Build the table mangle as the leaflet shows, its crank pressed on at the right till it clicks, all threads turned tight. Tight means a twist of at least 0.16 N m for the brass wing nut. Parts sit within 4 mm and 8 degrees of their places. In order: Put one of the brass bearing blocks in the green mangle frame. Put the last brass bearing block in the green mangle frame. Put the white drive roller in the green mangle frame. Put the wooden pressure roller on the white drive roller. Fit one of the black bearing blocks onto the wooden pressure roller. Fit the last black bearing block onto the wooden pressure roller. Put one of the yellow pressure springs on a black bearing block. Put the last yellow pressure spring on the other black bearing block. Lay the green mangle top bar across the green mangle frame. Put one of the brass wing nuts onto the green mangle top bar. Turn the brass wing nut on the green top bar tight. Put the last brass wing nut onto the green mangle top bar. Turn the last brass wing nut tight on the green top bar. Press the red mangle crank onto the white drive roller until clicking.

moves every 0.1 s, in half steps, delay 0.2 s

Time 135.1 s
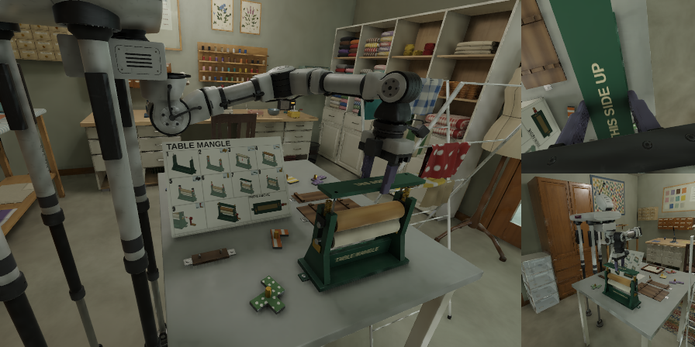C523 R574566388500600500536500407054e519510460

R499512498
R500506500
R501504502
R501506502
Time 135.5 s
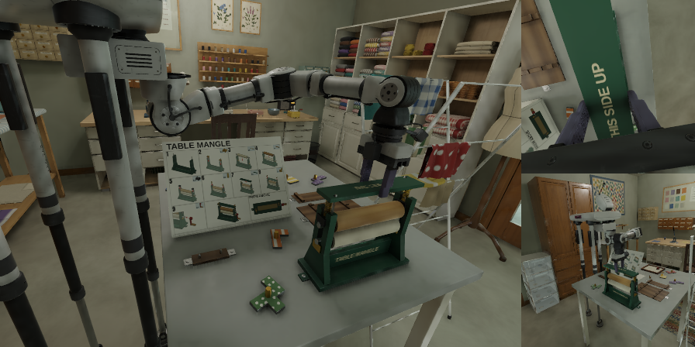C523 R574569388500600500536500407054e519511460

R500508500
R499510498
hold
hold
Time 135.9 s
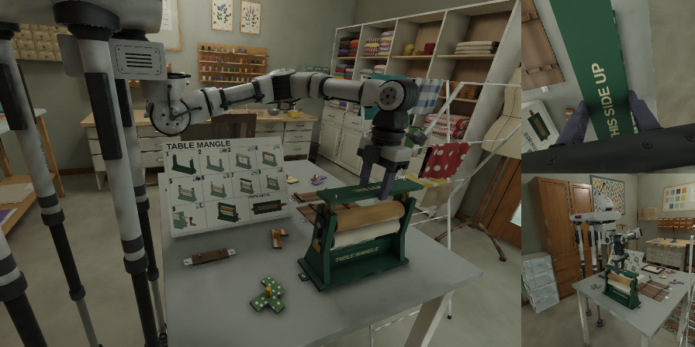C523 R574571388500600500536500407054e520513460

hold
R498500501500498500516
hold
hold
hold
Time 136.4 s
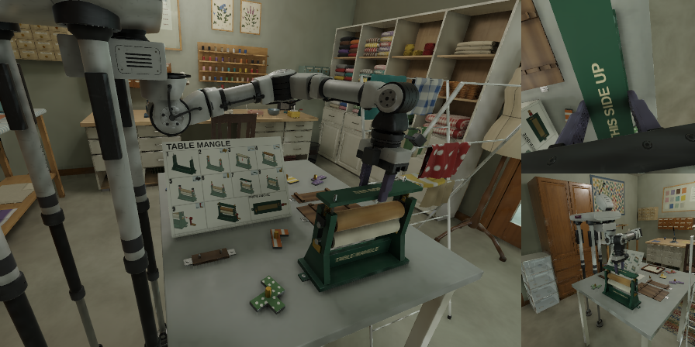C523 R574572388500600500537500407054e520513460

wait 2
R500500500
R500490500
R500480500
R500470500
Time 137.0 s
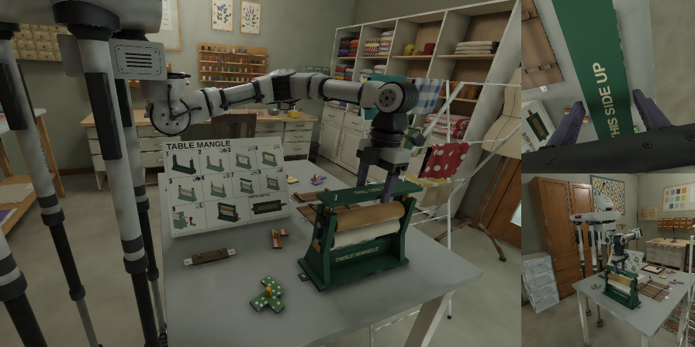C523 R574571388500600500537500407070e520513460

R501462502500502500500
R498450514501512493500
R497446533501520484500
R491466565501524479500
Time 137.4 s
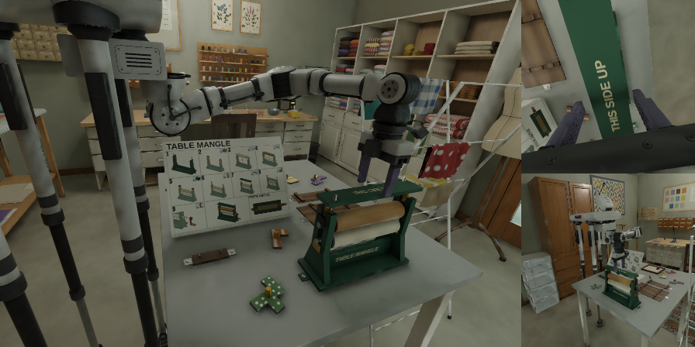C523 R574566388500600500537500407070e519510460

R486494591500524482500
R486518604500522487500
R486528604501518488500
R486532602500514491500
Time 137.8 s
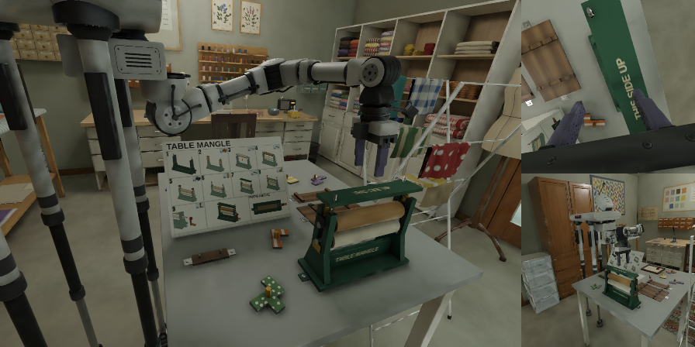C523 R572559400512599499521497402070e512506473

R484534603501512493500
R484536603501512493500
R486536602499512494500e433534571
R486534602500510496500e432536565
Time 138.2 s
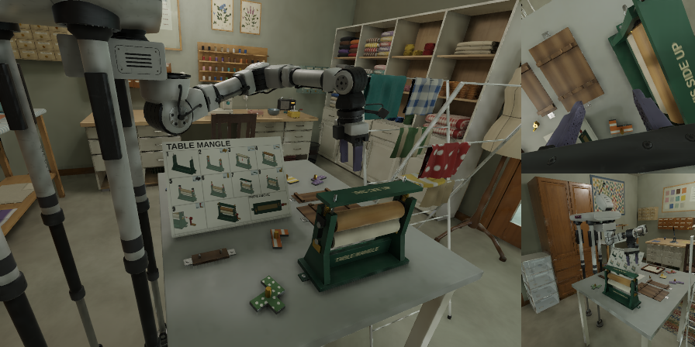C523 R569566424520598498509496400070e496511495

R486536602500510496500
R484536603502510495500
R484534603502508495500
R481534602500508496500
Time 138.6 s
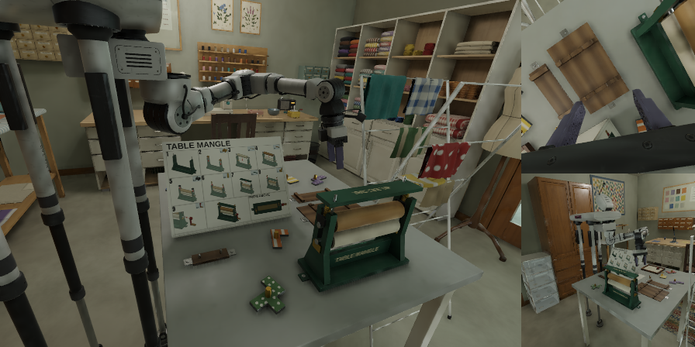C523 R566574445523597495500495400070e481518508

R481536602500510496500
R479536603500510496500
R478534601501510497500
R476534601501510497500
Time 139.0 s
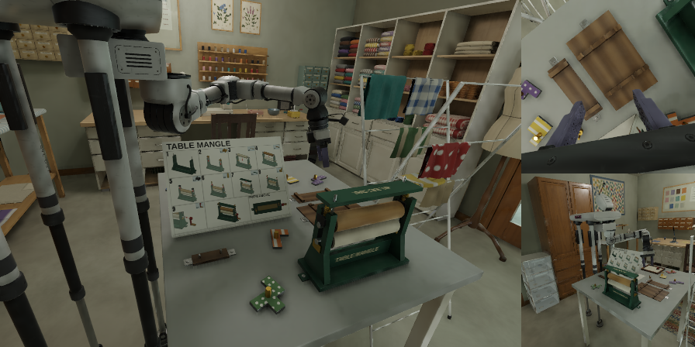C523 R562580464526596494494495400070e470523514

R472536598502510495500
R467540596502510495500
R460542593502512495500
R451548584502512495500
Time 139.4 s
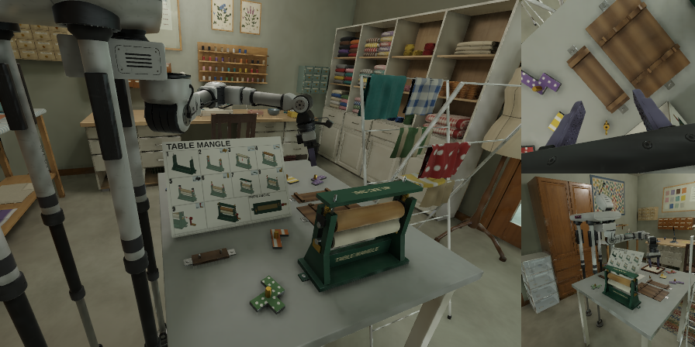C523 R557588487529595492486496401070e452531520

R440552567501514493500
R432556533501514493500
R426558500503514494500
R433552476503510494500
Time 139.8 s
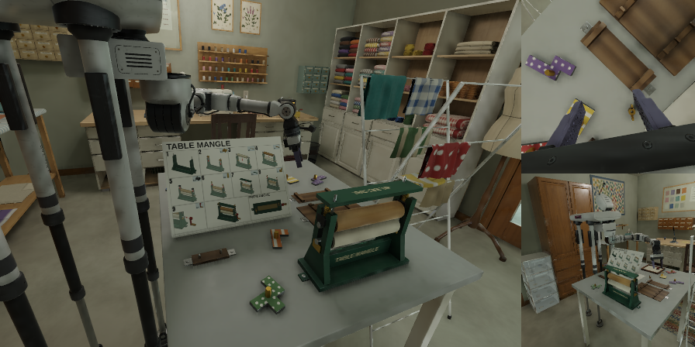C523 R548597501532594490478497403070e440537521

R445542463502508495500
R460530462
R470522468500504500500
R484512481
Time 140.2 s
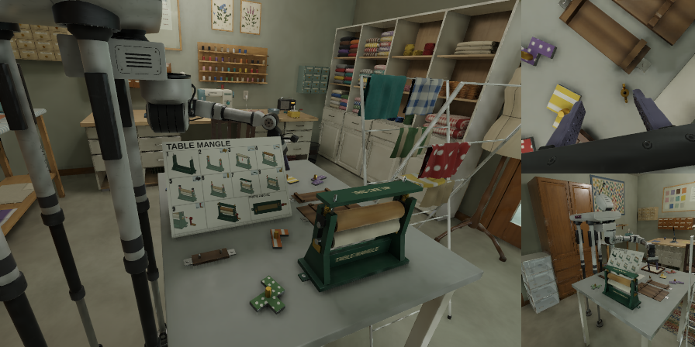C523 R534607498536593489470500405070e424543520

hold
hold
hold
R509524495500500500470e509518500
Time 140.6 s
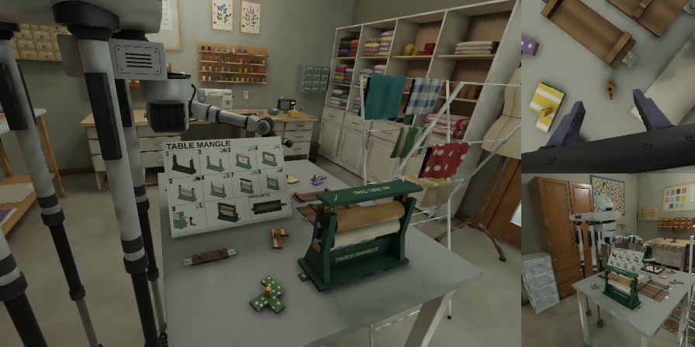C523 R530610494535593488468500405070e421544519

R516546492e515534499
R516558492
R511554494
R507544496
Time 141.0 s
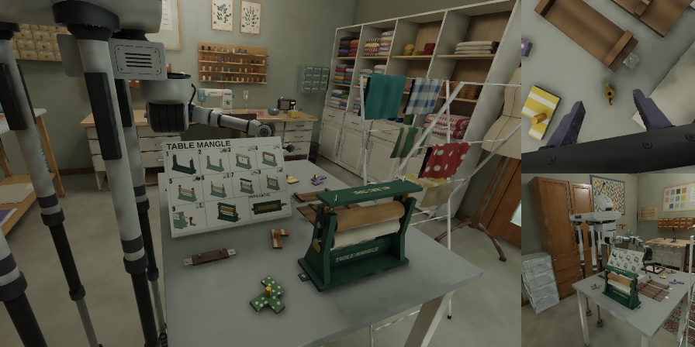C523 R532616493535593488468500405069e423548519

R505532497
R504518498
hold
hold
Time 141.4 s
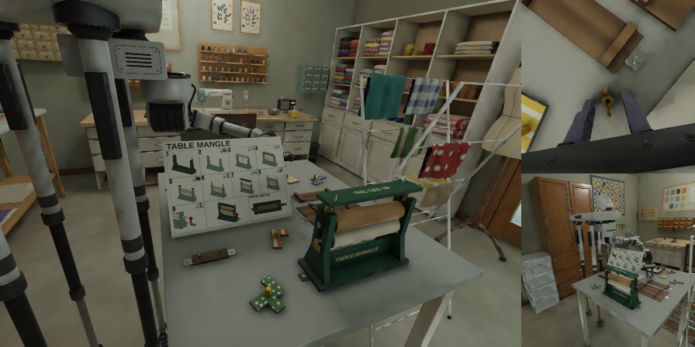C523 R533625492535593488468500405040e426553518

hold
R500500500500500500460
hold
hold
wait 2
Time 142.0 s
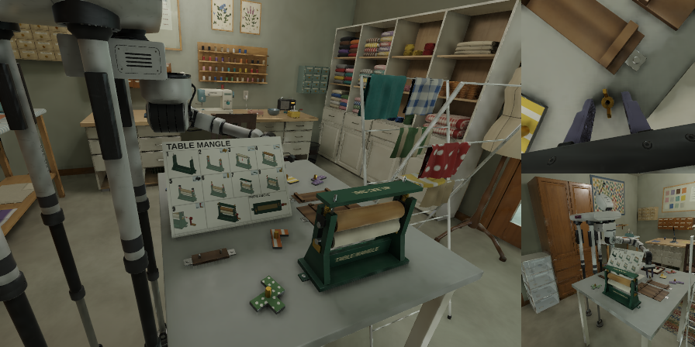C523 R533625492535593488468500405033e426553518

hold
R500488500
R500468500
R497440504498504501500
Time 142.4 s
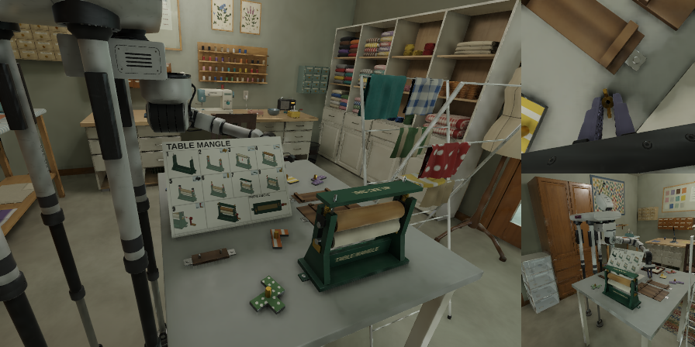C523 R533625492535593488468500405016e426553518

R496416509491512505500
R496400513488518506500
R497392520487522505500
R498388522488524499500e499464503
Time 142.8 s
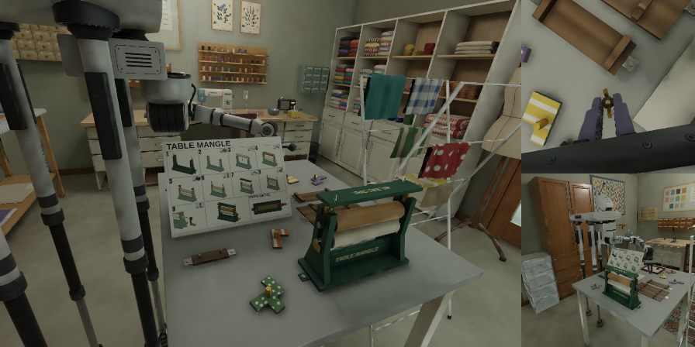C523 R533611493533593483463496407016e425547519

R501386520489526497500e505476502
R509388504491530496500e520476503
R520390487492532493500e534468505
R532400465494534492500e546472506
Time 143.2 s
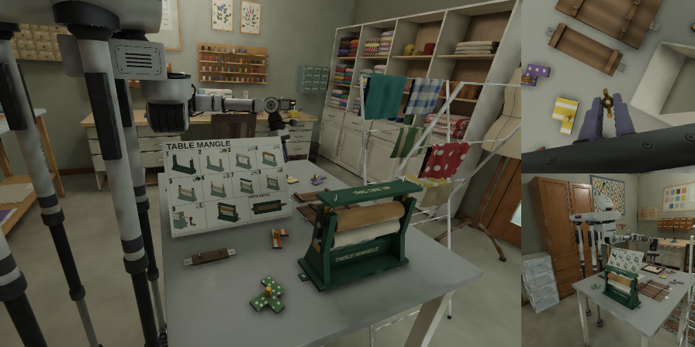C523 R533585497529591469445489417016e426538520

R541412445494532489500
R549430425497530490500
R555446415500526491500
R558458409503522492500
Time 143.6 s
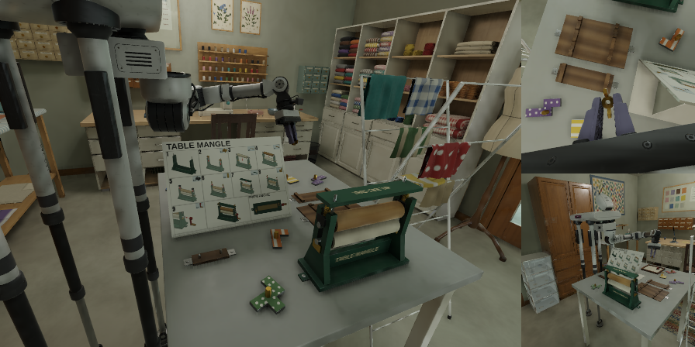C523 R541567487526588459427490432016e438532521

R558468404501520493500
R560476403501518493500
R560484403502516495500
R561488405504514495500
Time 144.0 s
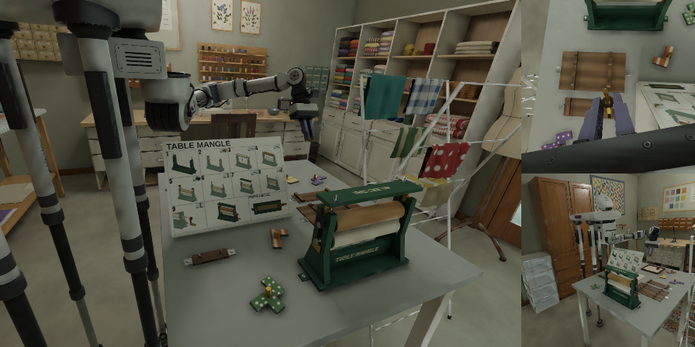C523 R552560470524587457418494443016e450529520

R563490404504512495500
R563494404504512498500
R564496406504510498500
R566498407505510497500
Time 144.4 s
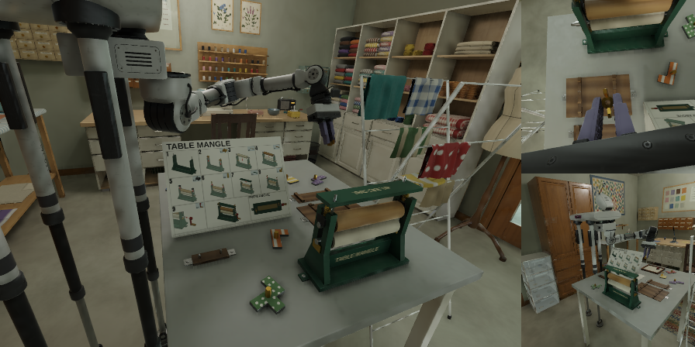C523 R566557448522588457412498452016e474524513

R566500407506508499500
R567502409506508499500
R571502411505508502500
R571504416505506502500
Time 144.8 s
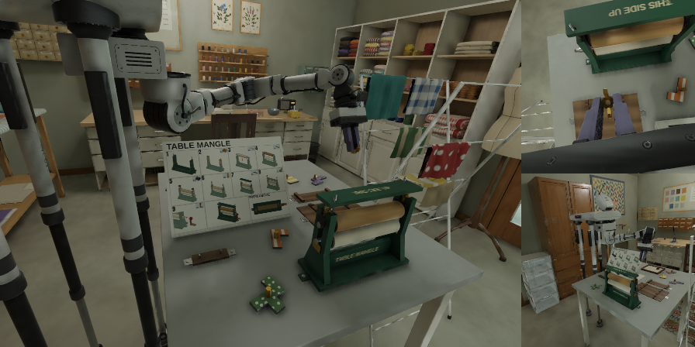C523 R578557431519589459409500457016e489521504

R570504418505506502500
R566504427507504501500
R559504440506504503500
R547502455505502502500
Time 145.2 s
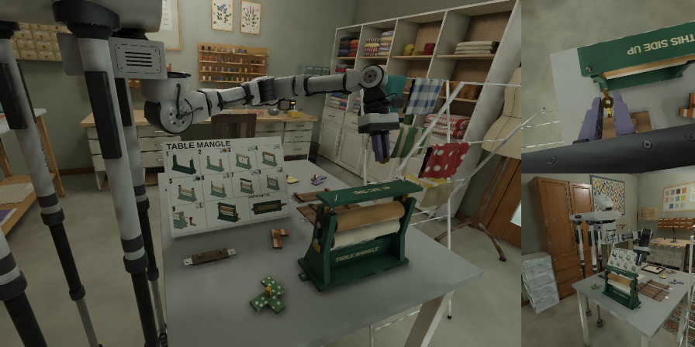C523 R594558412515591462407500463016e510518482

R536502470
R523502484503500501500
R510500493
hold
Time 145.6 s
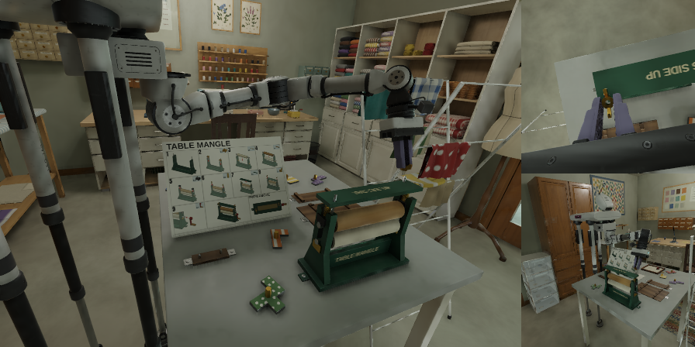C523 R602558405514592465407500464016e516518472

hold
R501500502
R502506499499500498500
R504516498
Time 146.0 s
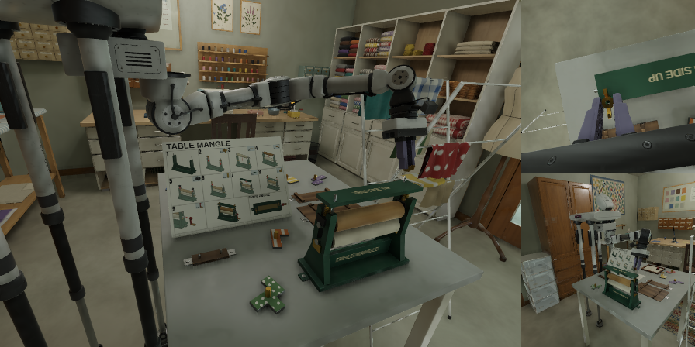C523 R602558404513593465407500464016e517518470

R503520501496498497500
R503516501
R501510502
R500508500
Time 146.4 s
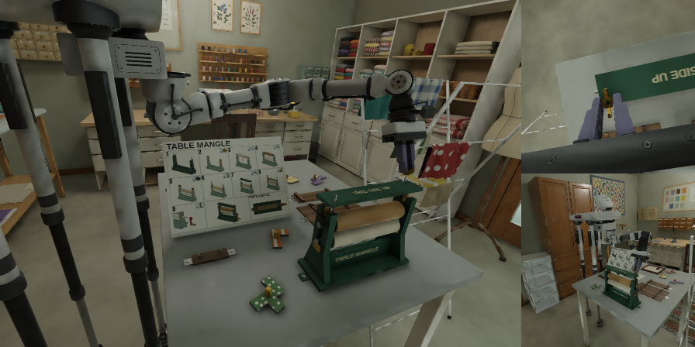C523 R603562404515592464407500463016e517520471

R500510500
R500510500
R500512500
R500512500
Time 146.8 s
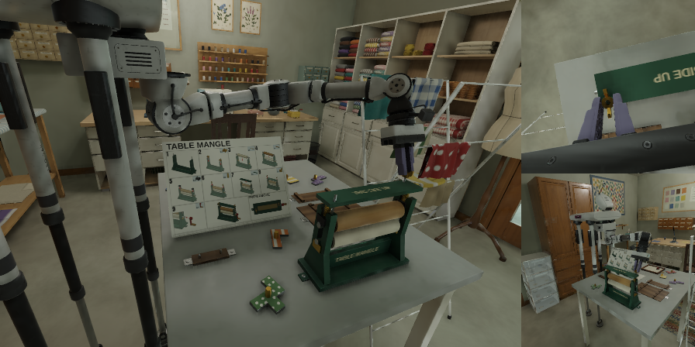C523 R603564404515592463407500463016e517521471

R500508500
R501504502502500499500
hold
hold
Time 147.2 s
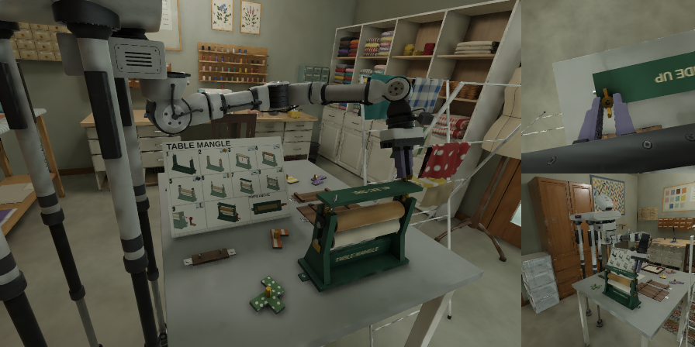C523 R603565404515592463407500463016e517522471

R501502502502516499500
R501502502502532499500
R501502502500540500500
R501502502500542500500
R501502502502542499500
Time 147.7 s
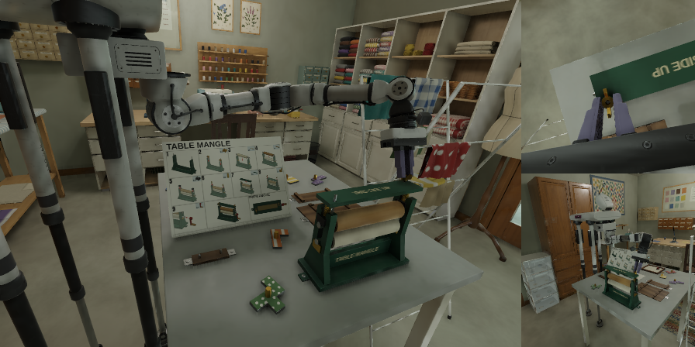C523 R603565404509592462403500477016e518523469

R501502502502542499500
R501502502500542500500
R501504502500540500500
R501504502500526500500
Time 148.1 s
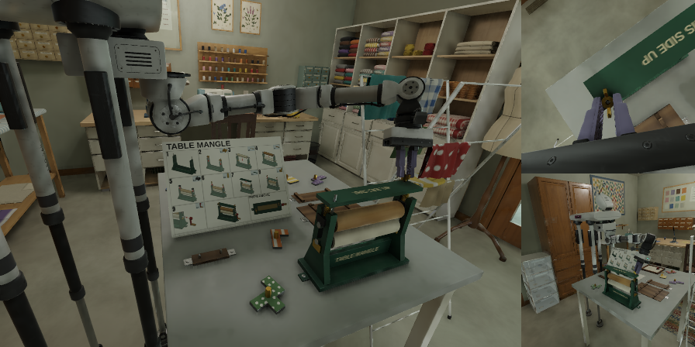C523 R603565404496592461401500510016e522524460

hold
hold
hold
R501504502516500496530
